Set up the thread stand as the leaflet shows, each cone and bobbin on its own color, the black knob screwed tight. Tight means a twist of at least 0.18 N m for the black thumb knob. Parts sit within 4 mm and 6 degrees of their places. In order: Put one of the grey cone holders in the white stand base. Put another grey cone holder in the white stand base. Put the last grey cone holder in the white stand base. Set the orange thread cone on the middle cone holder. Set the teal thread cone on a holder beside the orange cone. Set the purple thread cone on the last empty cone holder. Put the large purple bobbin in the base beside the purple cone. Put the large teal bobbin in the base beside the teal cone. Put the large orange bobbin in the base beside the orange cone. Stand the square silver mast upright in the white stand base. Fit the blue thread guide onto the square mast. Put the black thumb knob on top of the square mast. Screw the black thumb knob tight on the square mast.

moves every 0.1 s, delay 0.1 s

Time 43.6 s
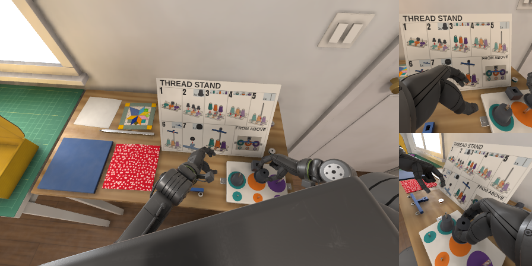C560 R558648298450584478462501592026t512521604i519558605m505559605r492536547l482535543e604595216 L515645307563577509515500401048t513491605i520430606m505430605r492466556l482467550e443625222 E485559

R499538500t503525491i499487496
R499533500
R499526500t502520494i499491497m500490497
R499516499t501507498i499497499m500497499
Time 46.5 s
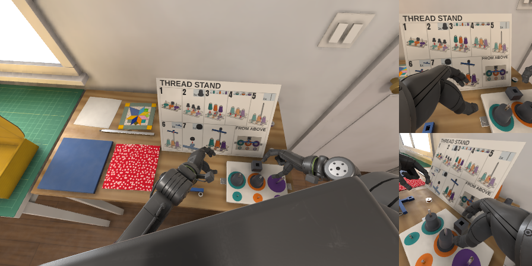C560 R566649306447584486472498596050t513509604i520570605m504573605r492534555l482532549e604596219 L515645307563577509515500401048t513491605i520430606m505430605r492466556l482467550e443625222 E485559

R527468549506525501500
R529477552506526502500
R531486554505526503500
R532498556503526504500
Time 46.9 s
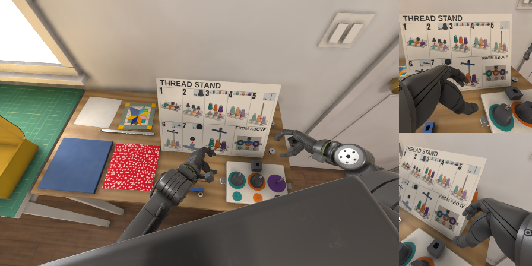C560 R576640324445583507500491600048t513509604i520570605m505570605r492534555l482532549e604600224 L515645307563577509515500401048t513491605i520430606m505430605r492466556l482467550e443625222 E485559

R531508559502526505500
R528516561501526506500
R524522563500526507500
R521525563499526507500
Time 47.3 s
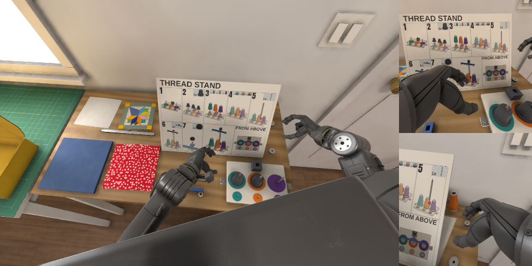C560 R585643342444579523527491596048t513509604i520570605m505570605r492534555l482532549e600608235 L515645307563577509515500401048t513491605i520430606m505430605r492466556l482467550e443625221 E485559

R518527564499526508500
R516528563499526508500
R514528562499525508500
R511525555499522506500
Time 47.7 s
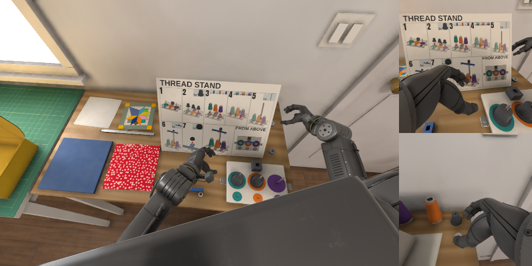C560 R591651362445575537552496585048t513509604i520570605m505570605r492534555l482532549e591615252 L515645306563577509515500401048t513491605i520430606m505430605r492466556l482467550e443625221 E485559

R508521545499518505500
R504515531499512503500
R501510518499508502500
R500505509
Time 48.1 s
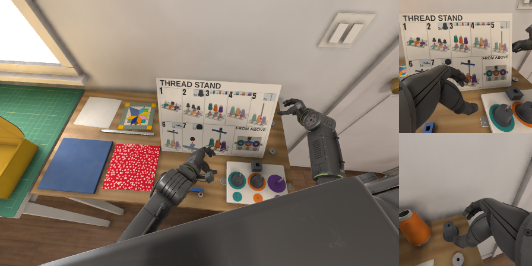C560 R593656374447572545565500576048t513509604i520570605m505570605r492534555l482532549e584617264 L515645306563577509515500401048t513491605i520430606m505430605r492466556l482467550e443625221 E485559

hold
hold
R499500500
hold
hold
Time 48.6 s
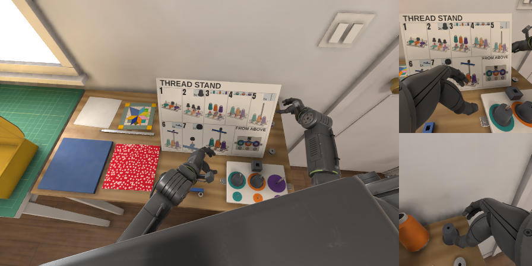C560 R593657375448572546566500575048t513509604i520570605m505570605r492534555l482532549e583617265 L515645306563577509515500401048t513491605i520430606m505430605r492466556l482467550e443625221 E485559

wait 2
R500499499
R496504503
R489513509
R482520515
R478524518
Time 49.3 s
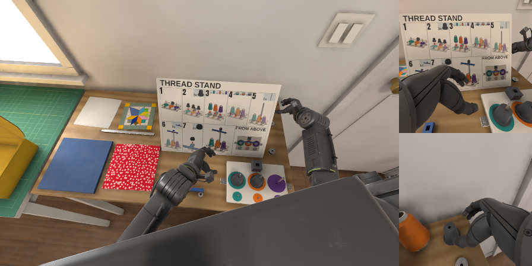C560 R591660378448572546566500575048t513509604i520570605m505570605r492534555l482532549e581618268 L515645306563577509515500401048t513491605i520430606m505430605r492466556l482467550e443625221 E485559

R479522516i500499500m500499500
R483517512t500507500i499496500m500497500r500500499l501501500
R489511507t500502500i500498500m500498500r499500500
R494505504t500505500i500497500m500498500
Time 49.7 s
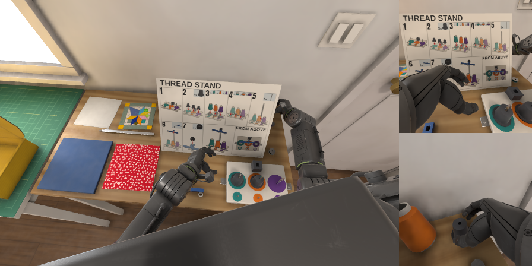C560 R586666382448572546566500575042t513513604i520567605m505568605r492534555l482533549e578617273 L515645306563577509515500401048t513491605i520430606m505430605r492466556l482467550e444625221 E485559

Rt501514498i500493500m500493499r500500498l500500499
Rt500502500i500499500m500499500r501500500l500500501
Rt500508499i499495500m500495500r500500499l500500499
Rt501514496i499491498m500491498r500500498l500500498
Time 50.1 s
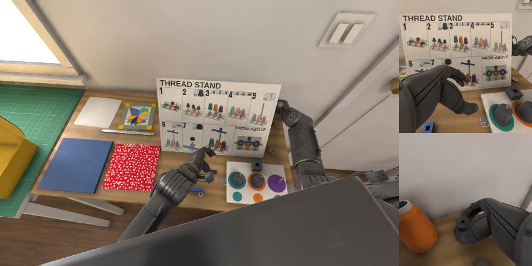C560 R585667383448572546566500575033t513519604i520564605m505565605r492534554l482533549e577617274 L515645306563577509515500401048t513491605i520430606m505430605r492466556l482467550e443625221 E485559

Rt502525492i499486497m500486496
Rr500500498
Ri499488498m500487497r500500498l501501498
Rt501523492m500487496r500500498
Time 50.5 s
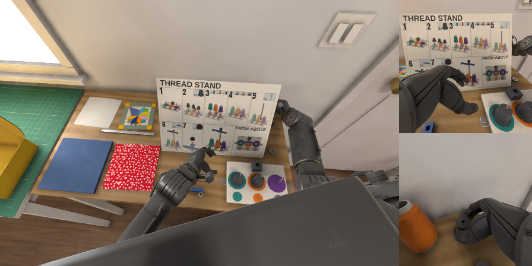C560 R585667383448572546566500575026t514522604i520560605m505562604r492534552l482533547e577617274 L515645306563577509515500401048t513491605i520430606m505430605r492466556l482467550e443625221 E485559

Rr500500498l501501498
Rr500500498l500500498
hold
Rt502523492r500501498l500500498
hold
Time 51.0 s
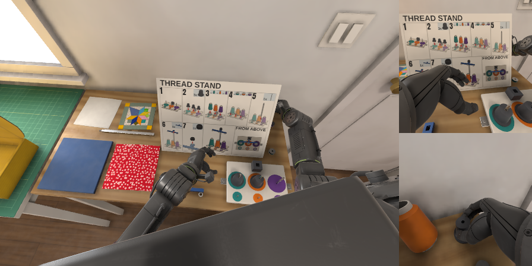C560 R585667383448572546566500575026t513522604i520559605m505561605r492534549l482534544e577617274 L515645306563577509515500401048t513491605i520430606m505430605r492466556l482467550e443625221 E485559

hold
hold
Rr500501499l500501499
R500498498
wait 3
R499489499
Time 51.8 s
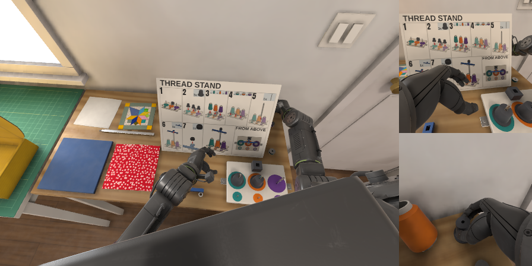C560 R585667383448572546566500575026t513522604i520559605m505561605r492535547l482535542e577617274 L515645306563577509515500401048t513491605i520430606m505430605r492466556l482467550e443625221 E485559

R499479498
R500470492500498501500
R501466483499496504500
R504468466497491508500
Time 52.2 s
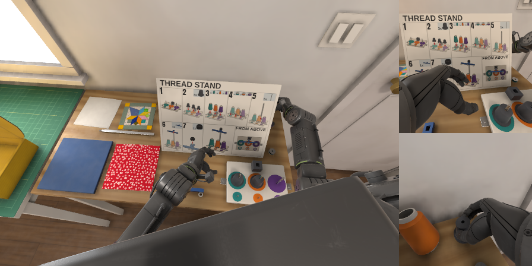C560 R585661382448572545566501575026t513522604i520559605m505561605r492535547l482535542e577618272 L515645306563577509515500401048t513491605i520430606m505430605r492466556l482467550e443625221 E485559

R505470449495487513500e532496458
R505474435494484515500
R504477427495483515500
R501480424496483512500
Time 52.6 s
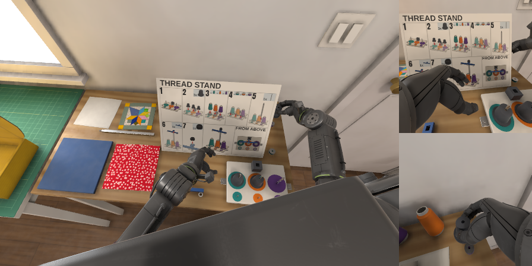C560 R587652364433566533554513583026t513522604i520559605m505561605r492535547l482535542e587617257 L515645306563577509514500401048t513491605i520430606m505430605r492466556l482467550e443625221 E485559

R500483422498484509500
R497485422499485506500
R495486421500487503500
R492485421502489499500
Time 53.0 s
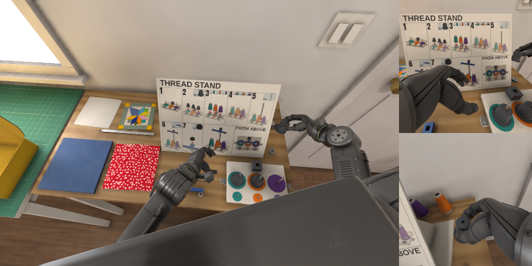C560 R586648344425562522541518589026t513522604i520559605m505561605r492535547l482535542e592614243 L515645306563577509514500401048t513491605i520430606m505430605r492466556l482467550e443625221 E485559

R489485421504491496500
R485484421505492493500
R481483422507493491500
R480485426507494489500
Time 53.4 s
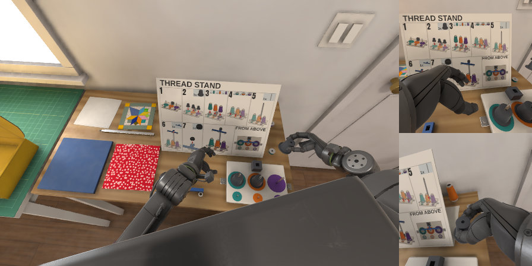C560 R583643321426564518534513593026t513522604i520559605m505561605r492535547l482535542e590609222 L515645307563577509514500401048t513491605i520430606m505430605r492466556l482467550e443625222 E485559

R480489432508495489500e462473436
R483497446506496491500e465478452
R487505460505496493500
R492508476
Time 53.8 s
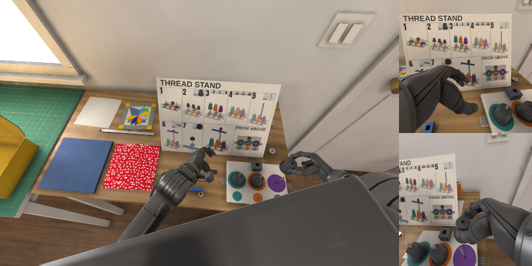C560 R578641302432571519530503595026t513522604i520559605m505561605r492535547l482535542e581602202 L515645307563577509515500401048t513491605i520430606m505430605r492466556l482467550e444625222 E485559

R496508486
hold
hold
hold
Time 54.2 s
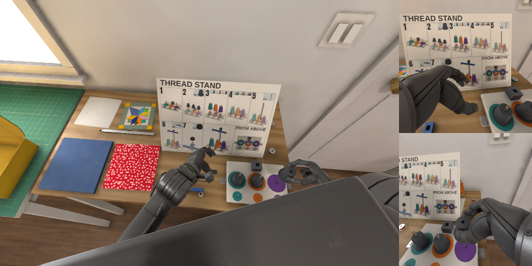C560 R577643297434572519528500596026t513522604i520559605m505561605r492535547l482535542e576599197 L515645307563577509515500401048t513491605i520430606m505430605r492466556l482467550e443625222 E485559

R499500499t503524492m499488497r499501499
hold
hold
hold
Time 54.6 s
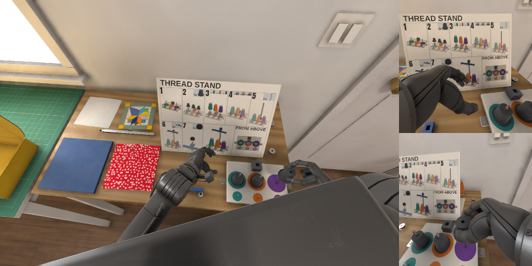C560 R577643297434572519528500596026t514522604i520560605m504561605r491536547l482535542e576599197 L515645307563577509515500401048t513491605i520430606m505430605r492466556l482467550e443625222 E485559

hold
hold
R499500500
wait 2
R498501500501500498500t500523492i499488497
R497502499501500495500
R497504498502500493500
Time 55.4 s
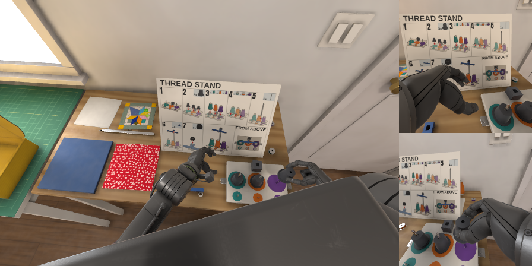C560 R577643297434572519528500596026t514522604i520560605m504561605r491536547l482535542e575599197 L515645307563577509515500401048t513491605i520430606m505430605r492466556l482467550e443625222 E485559

R498505498
R499506498
R499506499500500499500
R499506500
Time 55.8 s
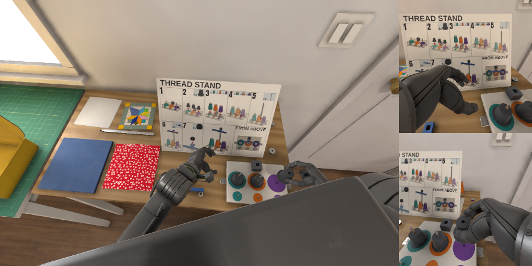C560 R576645296438576520528497596026t514522604i520560605m504561605r491536547l482535542e574599196 L515645307563577509515500401048t513491605i520430606m505430605r492466556l482467550e444625222 E485559

R499506500
R499505500
hold
hold
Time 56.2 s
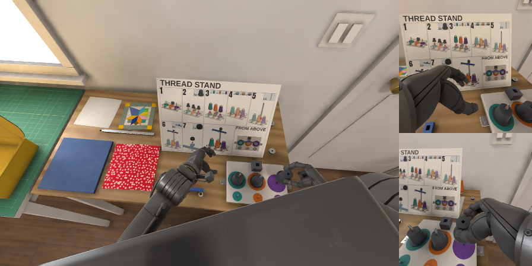C560 R576647296438576520528497596026t514522604i520560605m504561605r491536547l482535542e573600197 L515645307563577509515500401048t513491605i520430606m505430605r492466556l482467550e443625222 E485559

hold
hold
R500512500
R500525500
R499535500
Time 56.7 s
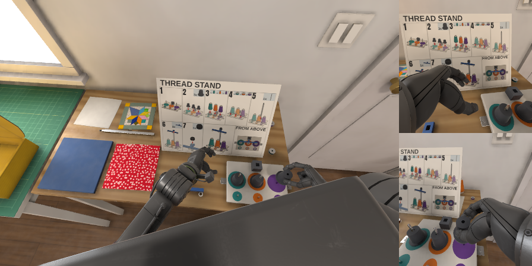C560 R576648296438576520528497596026t514522604i520560605m504561605r491536547l482535542e573600197 L515645307563577509515500401048t513491605i520430606m505430605r492466556l482467550e443625222 E485559

R499538500
R499534499
R499527500t500517495i499491498m501490497e501506507
R499517499t500506498i500497499m500497499
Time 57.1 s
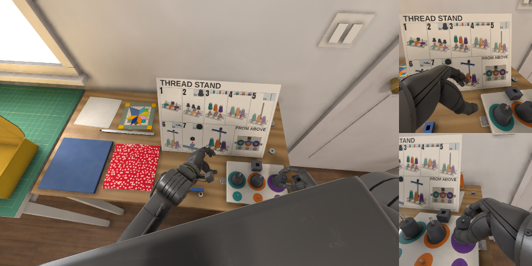C560 R576660296438576520528497596026t514522604i520560605m504561605r491536547l482535542e572604201 L515645307563577509515500401048t513491605i520430606m505430605r492466556l482467550e443625222 E485559

Rt500499500i500501500m500501500
Rt500499500i500502500
Rt500499500i500502500m500502500
Rt500498500i500502500m500502500
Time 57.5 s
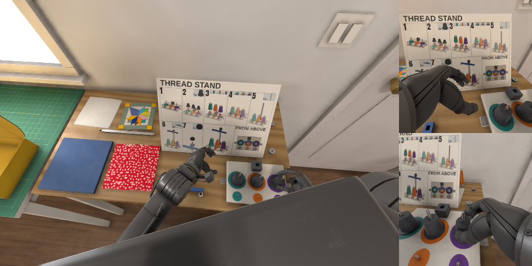C560 R576663296438576520528497596030t514520604i520561605m505563605r491536547l482535542e572604201 L515645307563577509515500401048t513491605i520430606m505430605r492466556l482467550e443625222 E485559

Rt500493500i500505500m500506500r500499501l500500501
Rt500490500i500507500m500507500l501498502
Rt499492500i500505500m500504500r500498505l500499504
Rm501501500r500499504l500498505
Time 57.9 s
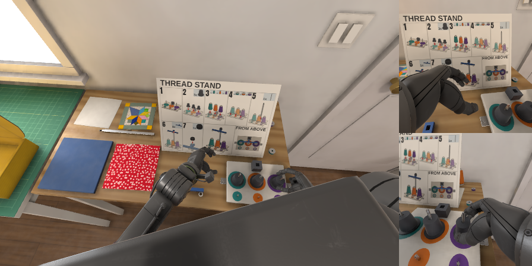C560 R576663296438576520528497596043t513513604i520567605m505569605r491535548l482534544e572604201 L515645307563577509515500401048t513491605i520430606m505430605r492466556l482467550e443625222 E485559

hold
Rr500500504l501499503
Rr500499504
Rr500499503
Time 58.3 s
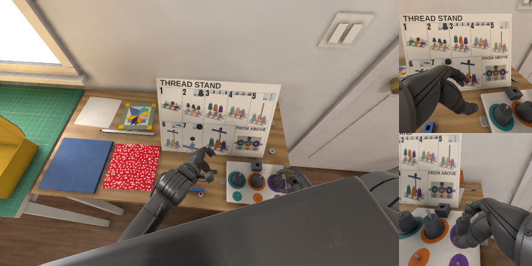C560 R576663296438576520528497596046t513510604i520568605m505569605r491534553l482533548e572604201 L515645307563577509515500401048t513491605i520430606m505430605r492466556l482467550e443625222 E485559

Rr500500502l500500501
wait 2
R508489497
R516479496t500498500i500503500m500502500
R524471499501500502500t500493500i500507500m500507500
